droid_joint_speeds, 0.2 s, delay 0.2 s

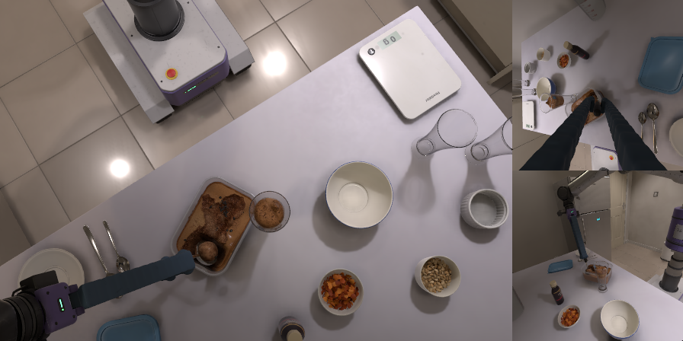R joints 32 72 44 27 75 -29, 889 -320 145, 10 45 -89, -20 -87 -46, 20. Torso joints 270. Camera 945 -158 985, -15 9 -98, 55 84 0

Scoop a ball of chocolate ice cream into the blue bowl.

[-0.14, -0.20, 0.25, -0.22, -0.19, 0.58, 1.00, 0.000]
